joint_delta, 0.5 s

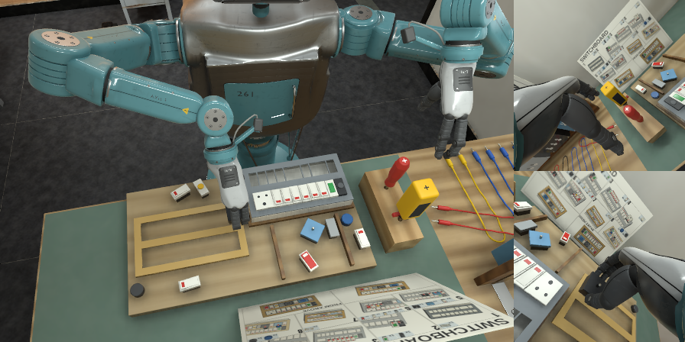R joints 139 31 -116 122 74 -64 89, 500 -87 130, 1 0 -100, 99 13 1, 39, tips 15 19 124, 22 73 125, 4 74 125. L joints 104 65 -40 123 87 -112 51, 431 309 279, 0 0 -100, -100 0 0, 96, tips 15 12 123, 21 -106 124, 4 -106 125. Torso joints 208. Camera 842 -78 854, -51 5 -86, 9 100 0

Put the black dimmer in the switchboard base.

R522280594513565418720485t501520496i499488498m500492498 L500500501500501500500500
